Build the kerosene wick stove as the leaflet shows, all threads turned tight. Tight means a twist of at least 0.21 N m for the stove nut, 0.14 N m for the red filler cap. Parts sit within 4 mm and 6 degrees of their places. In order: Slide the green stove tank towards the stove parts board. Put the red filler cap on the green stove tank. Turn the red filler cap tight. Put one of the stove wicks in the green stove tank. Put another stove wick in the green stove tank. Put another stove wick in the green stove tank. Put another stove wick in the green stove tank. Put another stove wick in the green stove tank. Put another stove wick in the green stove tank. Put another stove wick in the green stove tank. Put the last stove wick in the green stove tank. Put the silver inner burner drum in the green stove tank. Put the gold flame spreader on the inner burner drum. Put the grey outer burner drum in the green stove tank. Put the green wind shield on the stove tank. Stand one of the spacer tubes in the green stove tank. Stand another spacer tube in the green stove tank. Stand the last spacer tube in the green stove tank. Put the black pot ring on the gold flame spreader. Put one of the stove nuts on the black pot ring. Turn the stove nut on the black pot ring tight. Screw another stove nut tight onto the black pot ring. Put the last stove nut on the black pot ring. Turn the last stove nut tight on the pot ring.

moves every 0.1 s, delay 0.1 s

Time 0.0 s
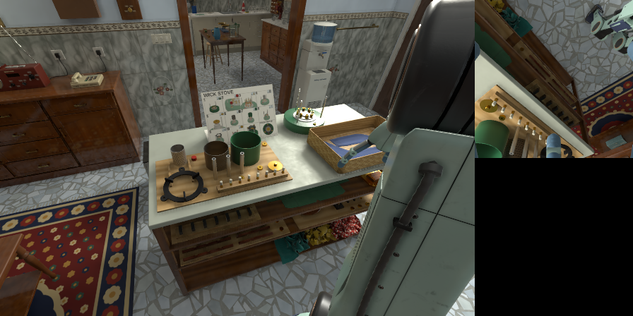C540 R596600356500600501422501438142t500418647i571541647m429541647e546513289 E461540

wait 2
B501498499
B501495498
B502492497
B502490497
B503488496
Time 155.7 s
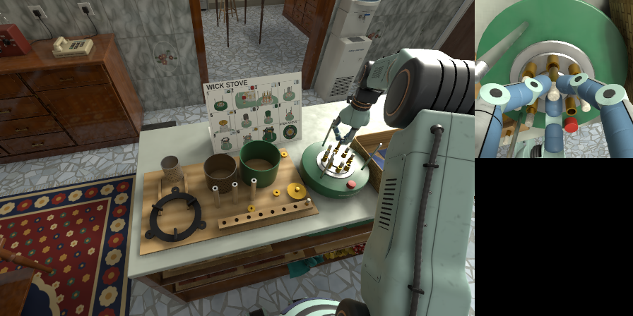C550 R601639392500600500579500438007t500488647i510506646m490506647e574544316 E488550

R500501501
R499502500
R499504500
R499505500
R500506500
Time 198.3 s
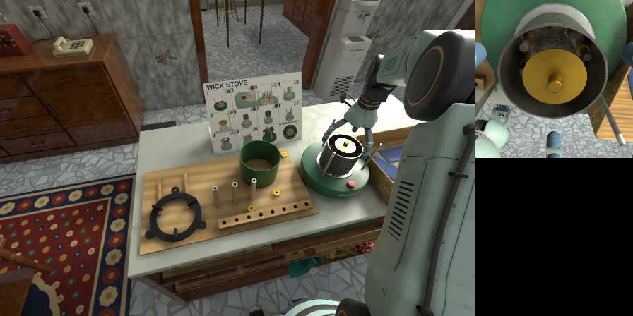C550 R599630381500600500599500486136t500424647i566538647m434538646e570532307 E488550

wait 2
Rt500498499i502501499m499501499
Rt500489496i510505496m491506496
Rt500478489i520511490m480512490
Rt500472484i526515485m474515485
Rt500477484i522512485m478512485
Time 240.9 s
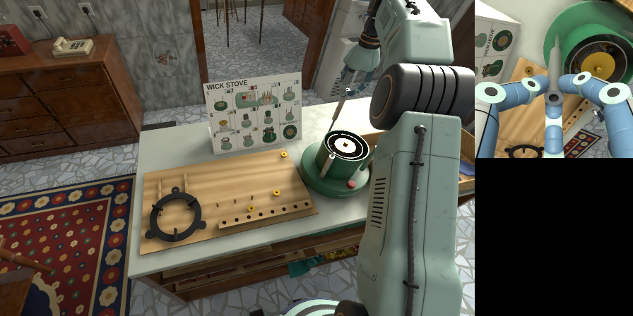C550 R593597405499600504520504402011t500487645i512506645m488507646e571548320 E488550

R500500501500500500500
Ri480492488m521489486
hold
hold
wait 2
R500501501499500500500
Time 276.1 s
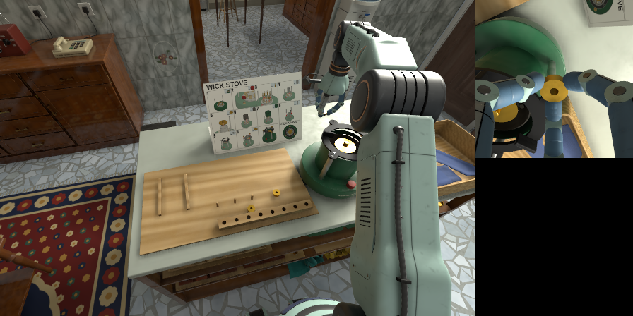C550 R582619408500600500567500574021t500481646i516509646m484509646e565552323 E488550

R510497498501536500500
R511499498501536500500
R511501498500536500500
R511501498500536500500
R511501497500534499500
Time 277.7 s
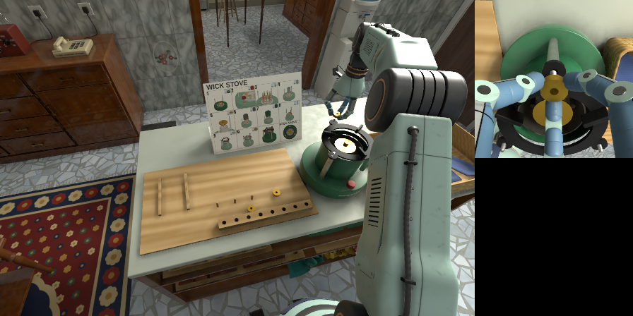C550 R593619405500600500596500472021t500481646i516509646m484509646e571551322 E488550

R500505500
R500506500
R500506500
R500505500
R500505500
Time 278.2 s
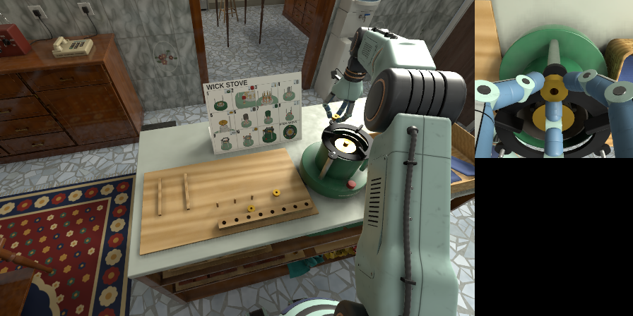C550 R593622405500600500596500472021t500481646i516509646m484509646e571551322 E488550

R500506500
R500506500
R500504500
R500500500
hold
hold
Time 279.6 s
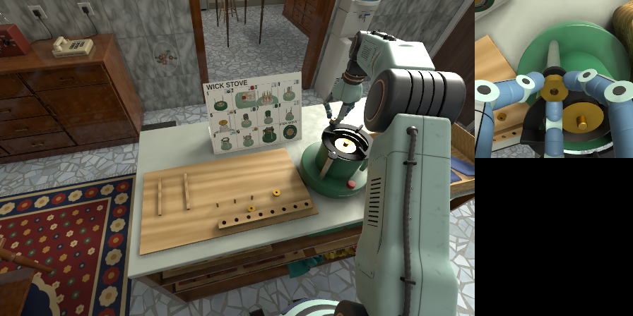C550 R593624405500600500566500424021t500481646i516509646m484510646e571551322 E488550

R500500500500554500500t500508497i489495495m511493494
R500500500500534500500t500503499i496498498m504498498
Rt500499500i501501500m499500500
Rt500497500i503502500m497502500
Rt500497500
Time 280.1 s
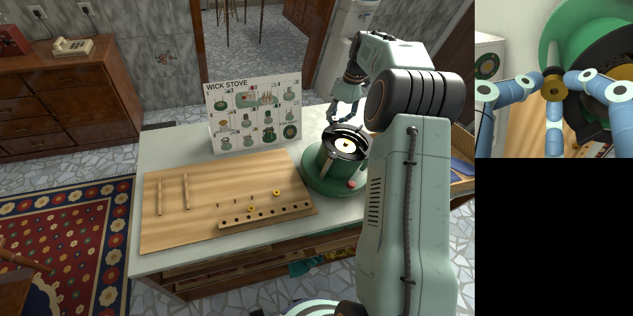C550 R593624405500600500498500400023t500480646i518509647m484510647e571551322 E488550

hold
Ri501501500m498501500
hold
R500500500500496500500i501501500
R500500500500476500500t500499500m499500500
R500500500500454500500
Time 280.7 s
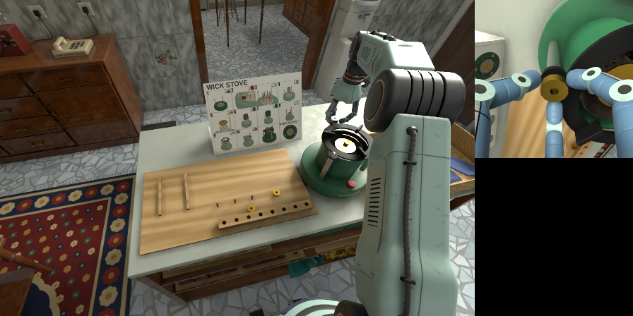C550 R593624405500600500500500400030t500477646i520511646m480512647e571551322 E488550

R500500500500443500500
R500500500500441501500
R500500500500441501500
R500500500500441500500
R500500500500441500500
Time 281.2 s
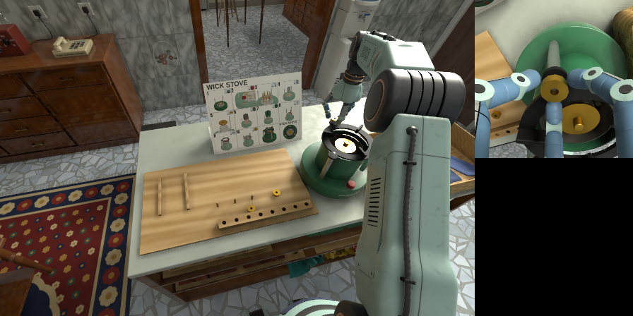C550 R593624405500600500584500446031t500476646i521512646m480512647e571551322 E488550

R500500500500442501500
R500500500500441501500
R500500500500440500500
R500500500500441500500
R500500500499441500500
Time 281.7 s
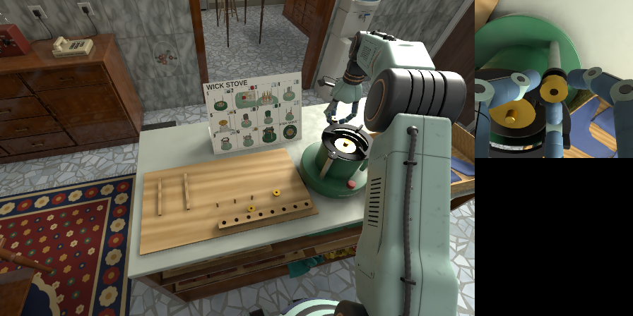C550 R593624405500600500580500560031t500476646i521512646m480512647e570551322 E488550

R500500500499441500500
R500500500500441501500
R500500500500440501500
R500500500500440500500
R500500500500441500500
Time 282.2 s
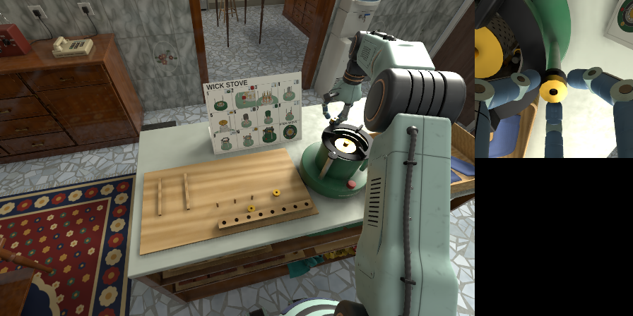C550 R593624405500600500481500598031t500476646i521512646m480512647e570551322 E488550

R500500500500442500500
R500500500500441500500
R500500500499441500500
R500500500499442501500
R500501500500442501500
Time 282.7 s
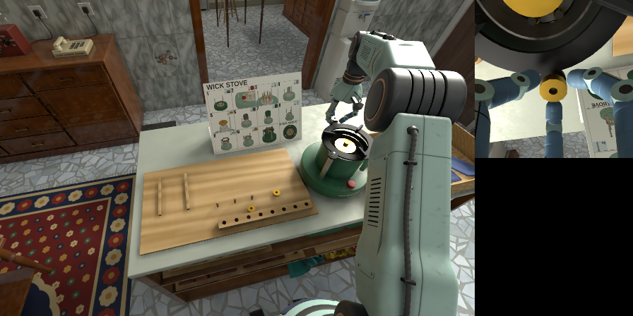C550 R593624405500600500404500528031t500476646i521512646m480512647e571551322 E488550

R500500500500441500500
R500500500500441500500
R500500500500441501500
R500500500500445501500t500504500i496498500m504497500
R500500500500466500500
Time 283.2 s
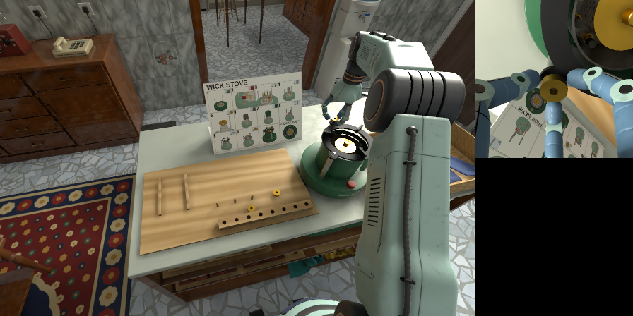C550 R593625405500600500425500434031t500476646i521512646m480512647e571551322 E488550

R500500500500488500500t500504500i496498500m504497500
Rt500504500i496498500m505497500
Rt500502499i497498498m504498498
Rt500506497i491495495m510495495
Rt500510495i486492492m515492491
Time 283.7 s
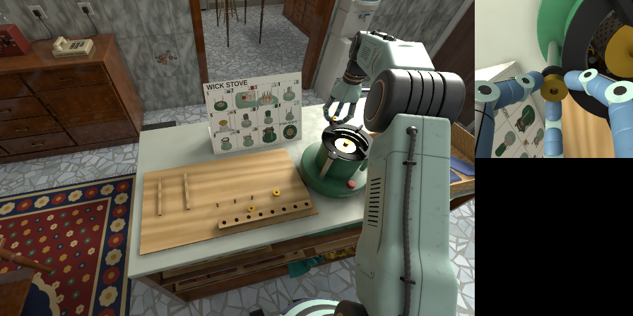C550 R593624405500600500448500414023t500480647i517510647m483509647e571551322 E488550

Rt500511495i485491492m515492491
Rm515492492
hold
R500499500i486492493m515493493
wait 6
R500498500500525499500
R500498500500549499500
R501499500501558500500
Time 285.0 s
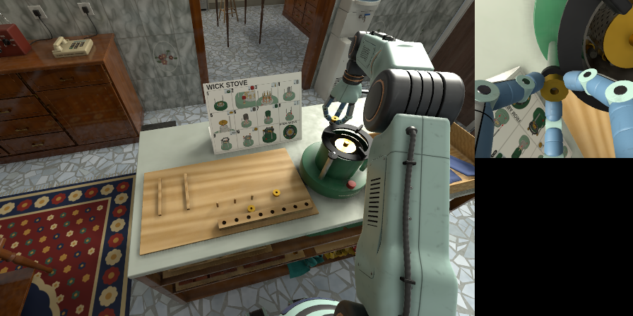C550 R593625405500600500421500438021t500481646i517509646m485509646e570551322 E488550

R501499499501559500500
R500499499500559499500
R500499499499559500500
R500499499500559500500
R500499499500558499500
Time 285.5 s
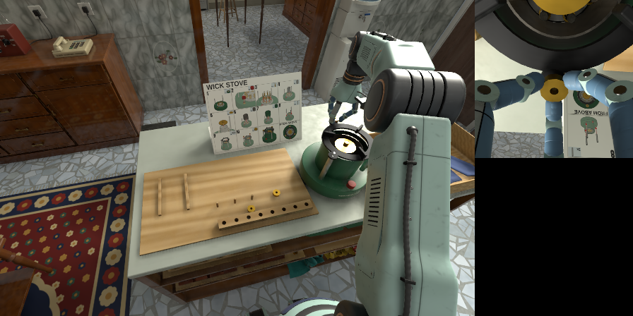C550 R593625405500600500405500532021t500481646i517509646m485509646e571551322 E488550

R499498499500559499500
R499498500500560500500
R499499500500559500500
R499499499500558500500
R499498500500559499500
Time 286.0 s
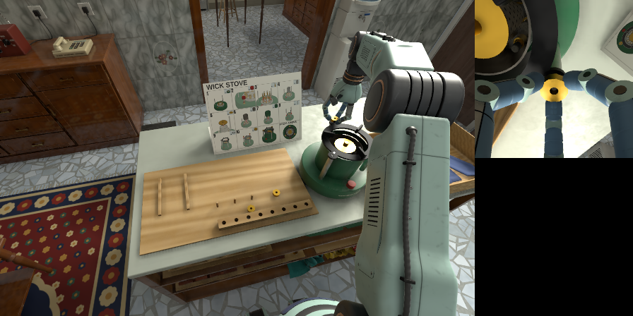C550 R593625405500600500487500599021t500481646i517509646m484509646e570551322 E488550

R499498500500559499500
R499498500501559500500
R499498500501560500500
R499498500500559500500
R499498501500559499500
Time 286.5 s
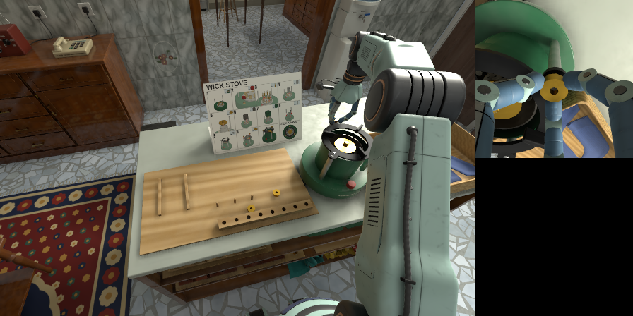C550 R593625405500600500583500556021t500481646i517509646m484509647e571551322 E488550

R499498501500559499500
R499498501501559500500
R499498501501559500500
R500498501500559499500
R500498501500559499500
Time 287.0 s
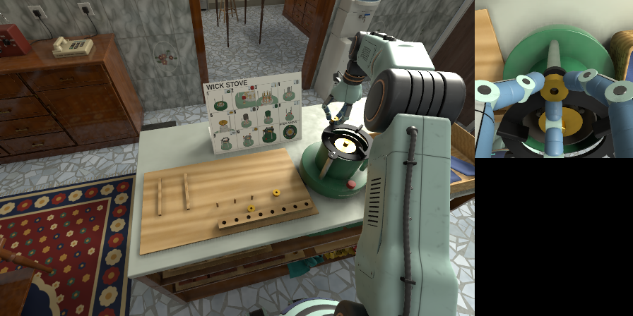C550 R593625405500600500587500451021t500481646i517509646m484509647e571551322 E488550

R500498501501559499500
R500498501501559499500
R500498501500555500500t500508497i489494495m511494494
R500498500500535500500t500503499i496498498m504498498
R501498500500513500500t500499500i501500500m499500500
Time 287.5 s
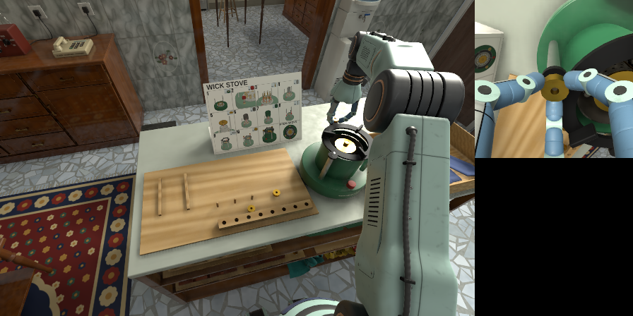C550 R593625405500600500500500400022t500481646i517509647m484510647e571551322 E488550

Rt500497500i502502500m497501500
Rt500496500i502502500m497501500
hold
Rt500499500i501500500
Ri501500500m498501500
R499501500500496500500
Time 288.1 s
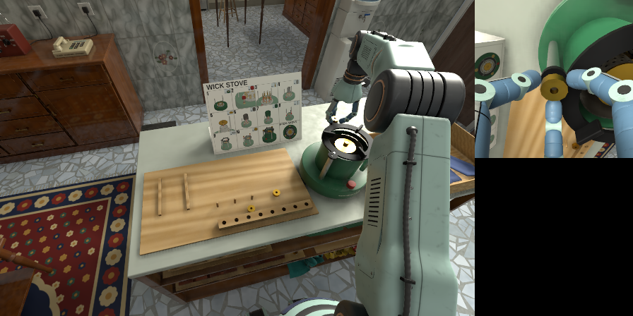C550 R593624405500600500498500400029t500477646i520511647m481511647e571551322 E488550

R499500500500476500500t500499500
R500500500500453500500
R500500500500443500500
R500500500500441500500
R500500500500440501500
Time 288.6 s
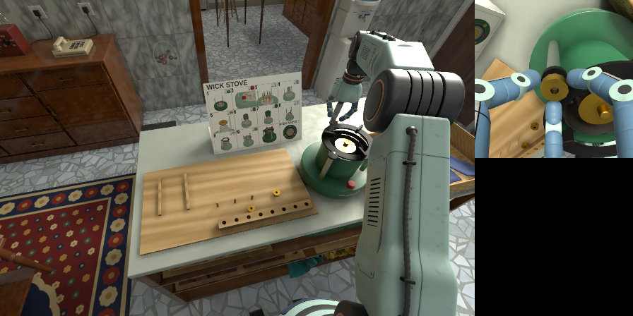C550 R593624405500600500553500415031t500476646i520511647m479512647e571551322 E488550

R501500500500440501500
R501500500500441500500i500501500
R500500500500440500500
R500500500500441501500
R500500500500440501500
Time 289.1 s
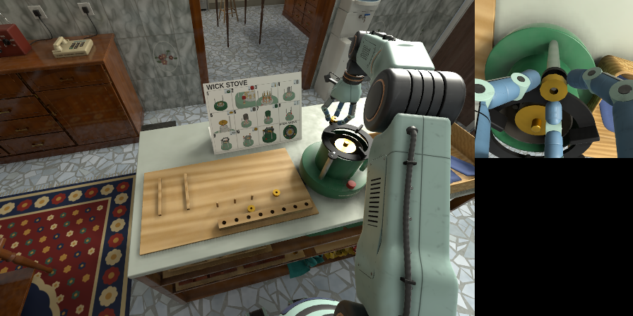C550 R593624405500600500600500510031t500476646i520512647m479512647e570551322 E488550

R500500500500441500500
R500500500500441500500
R500500500500441500500
R500500500500441500500
R500500500499440500500
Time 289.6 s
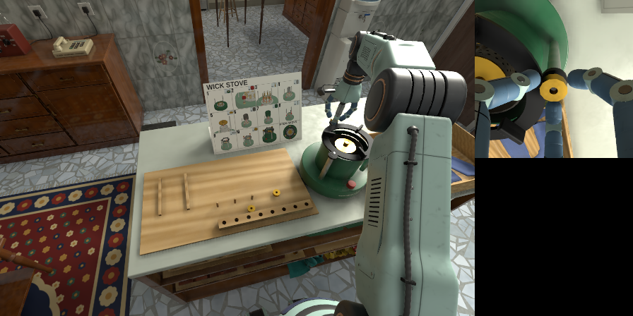C550 R593624405500600501535499594031t500476646i520512647m479512647e571550322 E488550

R500500499499440500500
R500500500500440500500
R500499500500445501500t500504501i495497500m505497500
R500500500500465500500
R500501500500488500500t500505500m505497500
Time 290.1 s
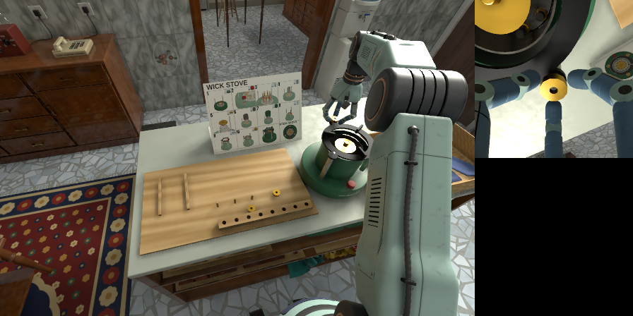C550 R593624405500600500428500569028t500478647i519511647m481511647e571550322 E488550

R500500500t500506499m501500499
Rt500504498i496497498m505498498
Rt500508497i490494495m511494495
Rt500511495i485491492m516491492
Rt500508496i488493494m513493494
Rt500508496m512494494
hold
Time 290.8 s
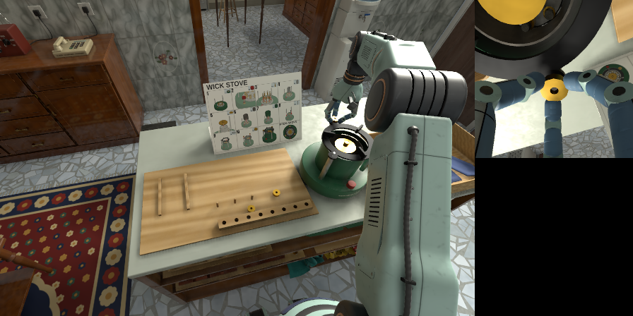C550 R593624405500600500425500566021t500481646i516510647m483509647e571550322 E488550

Rm512495494
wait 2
R500500500500525500500
R500500500500549500500
R499499499500558499500t500509496i487493493m512494494
R499499500500559499500t500510496i485493493m513493494
R500500500500559500500t500511495i484492491m515492492
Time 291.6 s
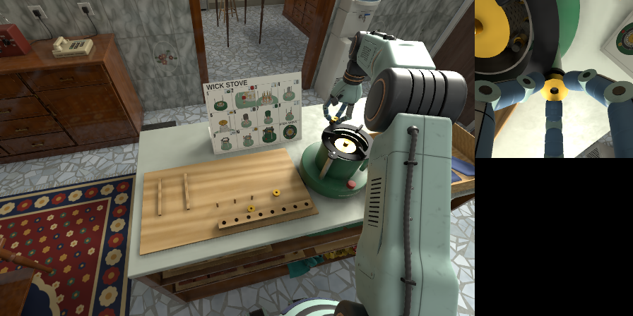C550 R593624405501600500485500599021t500481646i516509647m484509647e570550321 E488550

R500500500500559500500t500512495i483492491m516492492
R500500500500559499500
R500499500500560499500
R500499500501560500500
R500500500501559500500
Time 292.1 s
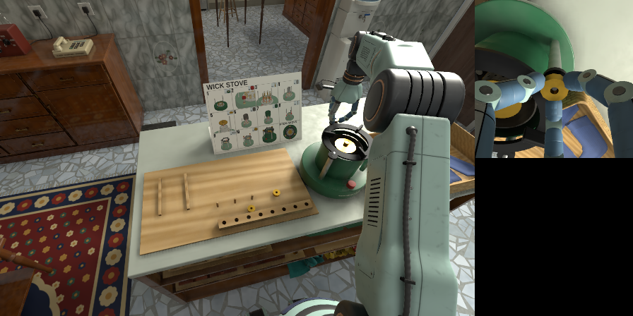C550 R593625405500600500587500549021t500482646i516509647m484509647e571551322 E488550

R500500500500560499500
R500500500500560499500
R500500500500560500500
R500499500500559500500
R501499500500560499500
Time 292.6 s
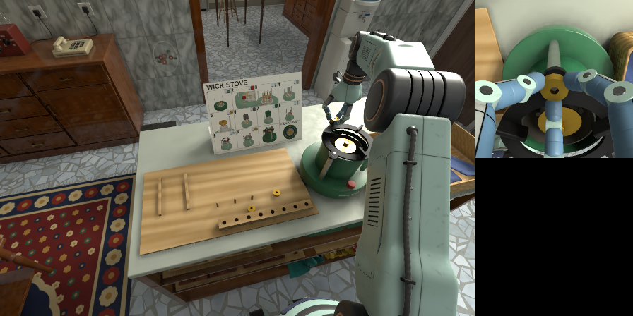C550 R593625405500600500588500452021t500482646i516509647m484509646e571551322 E488550

R501500500500560499500
R500500500500560500500
R501500500500555500500t500509496i487494494m512494494
R501500499500534499500t500503499i495498498m504498498
R500499499500512499500t500499500i501500500m499501500
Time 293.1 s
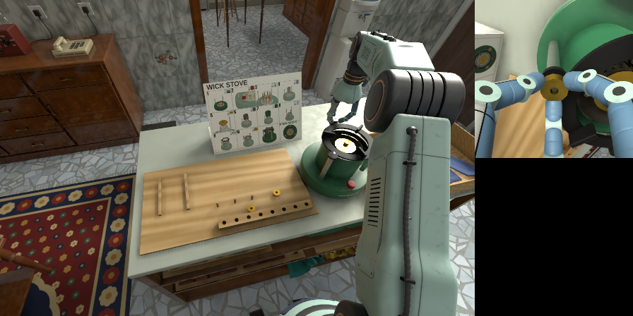C550 R593625405499600500503500400021t500482647i516510647m483509647e571551322 E488550

R500500500500502500500t500497500i503502500m498502500
Rt500496500i504502500m497502500
hold
R500500500500500500500i502501500
Rm499501500
R500500500500496500500
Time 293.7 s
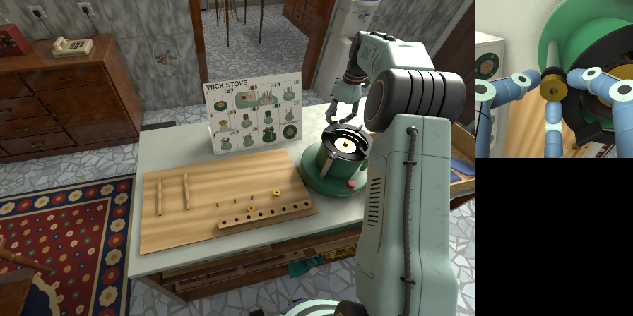C550 R593625405500600500498500400031t500477647i521512647m480511647e571551322 E488550

R500500500500475500500
R500499500500453500500
R500499500500444500500
R500500500500441501500
R500501500499441501500
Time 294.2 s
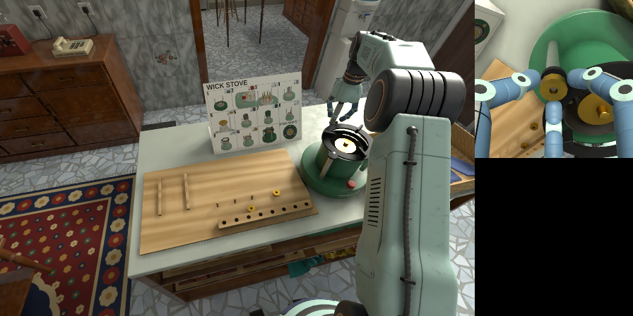C550 R593624405500600500553500415031t500477647i521512647m479512647e571551322 E488550

R500500500499441500500
R499500500500441500500
R500500500500441501500
R500500500500440501500
R500500500500441500500
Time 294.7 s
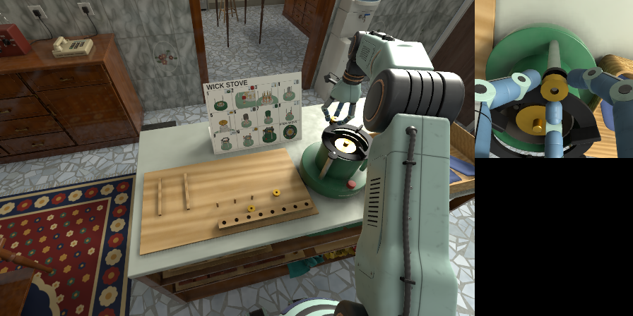C550 R593625405500600500598500521031t500477647i521512647m479512647e571551322 E488550

R500500500500442500500
R500500500500441501500
R500500500499441501500
R500500500500441500500
R500500500500442500500
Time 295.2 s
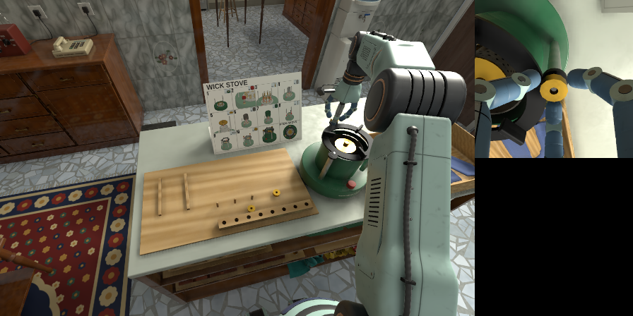C550 R593624405500600500536500593031t500477647i521512647m479512647e570551322 E488550

R500500500500441500500
R500501500499441500500
R500500500499441500500
R500500500500441501500
R500500500500441501500
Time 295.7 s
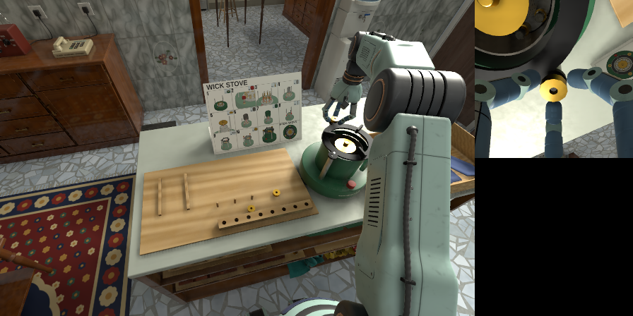C550 R593625405501600500433500574031t500477647i521512647m479512647e570551322 E488550

R500500500500441500500
R500500501500441500500
R500499501500441500500
R500500500500441500500
R500500500500441501500
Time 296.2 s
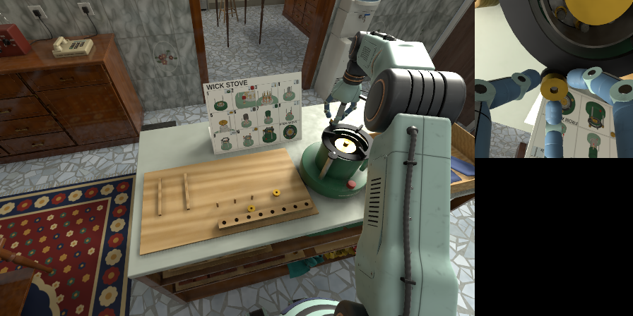C550 R593625405500600500404500473031t500477647i521512647m479512647e571551322 E488550

R500500500499445501500t500506500i495498500m505497500
R500500500500466500500
R499500500500487500500t500506500i495497500m505497500
Rt500504500i500500499m501500500
Rt500506498i493496497m507497497
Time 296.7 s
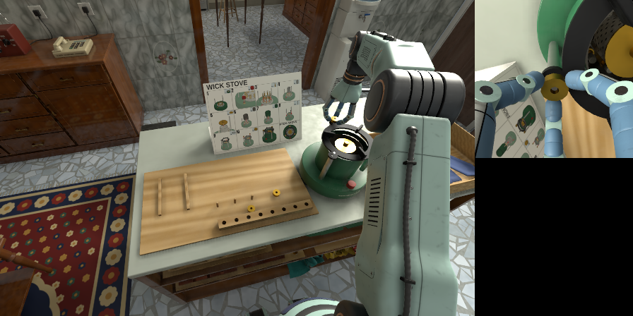C550 R593624405500600500449500414024t500481648i518511648m483510647e571551322 E488550

Rt500510495i488492494m512493494
Rt500513493i483490491m516490491
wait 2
R500499500500525500500t500510495i487491493m512493493
R500499500500549499500t500508496i490493495m510494495
R500500500500558499500t500509496i489493495m510493495
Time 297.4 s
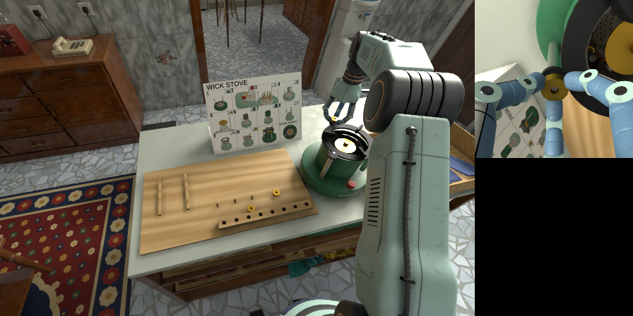C550 R593625405499600500429499430021t500482647i517510646m485510646e571551322 E488550

R500500500500559499500t500511495i487493493m511492494
R500499500500558500500t500512494i485492492m512491493
R500500500501559500500t500513494i484492492m513490492
R500500500500560499500
R499499500500559499500
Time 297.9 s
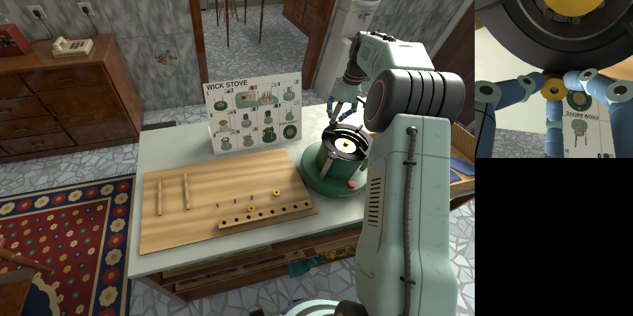C550 R593625405500600500402500522021t500482647i517509646m485510646e571551322 E488550

R499499500500558500500
R499499500500559500500
R499500500500559499500
R499499500500559499500
R499499500501560500500
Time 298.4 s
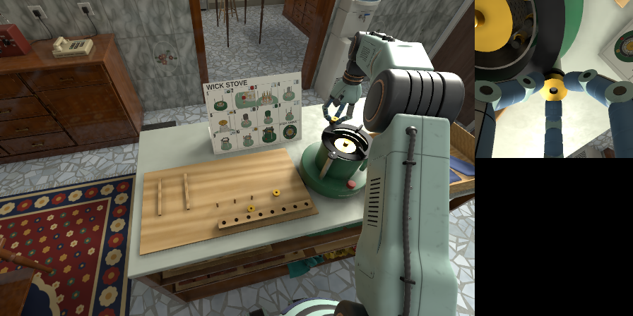C550 R593625405501600500486500599021t500482647i516510646m484509646e570551322 E488550

R500500500501559500500i487491493
R499499500500558500500
R499499501500560499500
R499500501500559499500
R499499500500559500500
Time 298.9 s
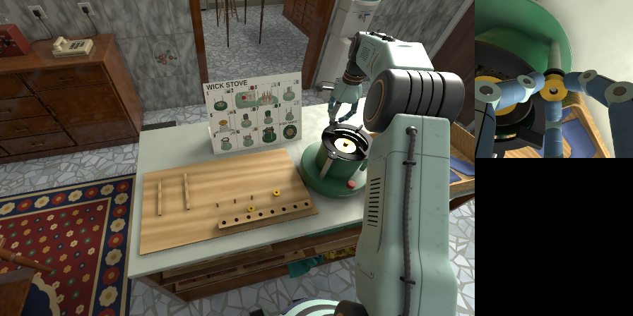C550 R593625405501600500583500556021t500482647i516510646m483509646e570551322 E488550

R499499500500559500500
R499500501500559499500
R499500501500559499500
R500499500501559499500
R500499500501559499500
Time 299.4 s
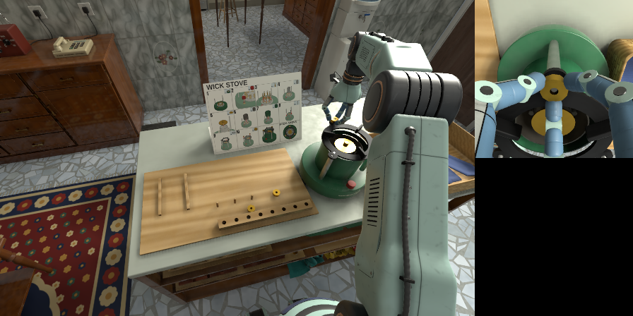C550 R593625405500600499592500462021t500482646i516510646m484510646e571552323 E488550

R500500501500559500500
R500500501500560500500
R500499500500555499500t500509496i490492495m511492495
R500499500500535499500t500503499i497497499m504497499
R500500500500512500500t500499500i501501500m499501500
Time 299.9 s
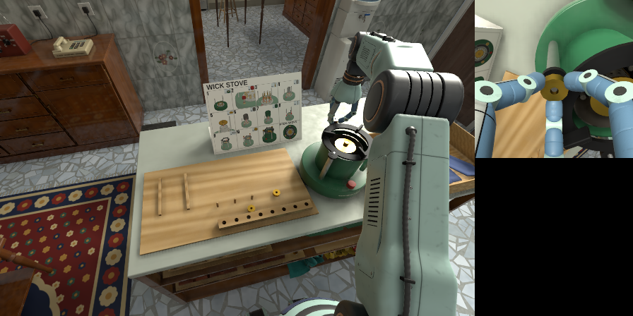C550 R593625405500600500509500400021t500482647i516510647m484510646e571551322 E488550

R500500500t500497500i502502500m497501500
Rt500496499i503502499m496502499
Rt500497500
Ri501501500
Rt500499500i501500500m499500500
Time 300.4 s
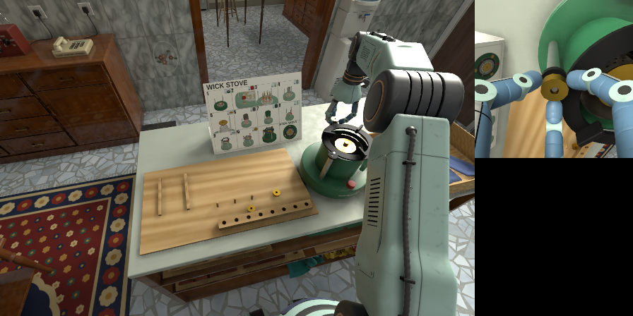C550 R593625405500600500498500400030t500478646i520512646m480512646e571551322 E488550

R500500500500496500500t500499500
R500500500500475500500
R500500500500453500500
R500500500500443501500
R500500500500441501500
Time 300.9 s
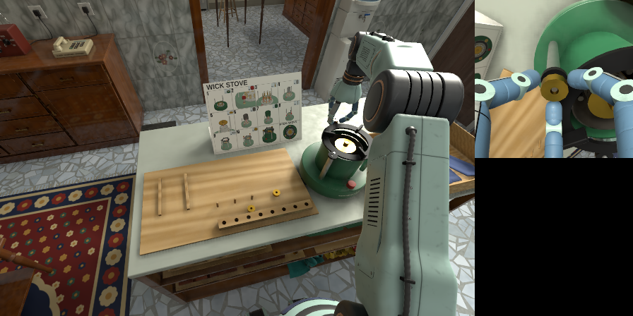C550 R593625405500600500544500410031t500477647i521512646m479512646e571551322 E488550

R500500500500441500500
R500500500500440500500
R500500500500441500500
R500500500500441501500
R500499500500441501500
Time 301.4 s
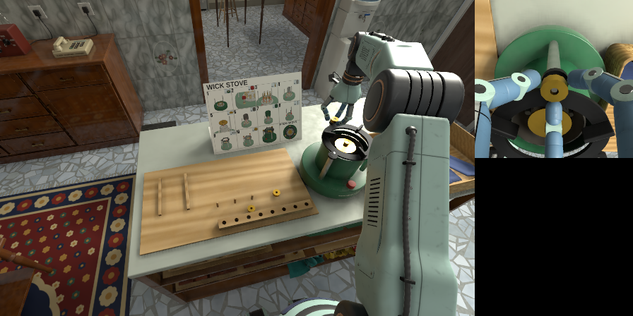C550 R593625405501600500599499489031t500477647i521512646m479512646e570551322 E488550

R500500500500441500500
R500500500500441500500
R500500499500441500500
R500500499499441500500
R500500500499441500500
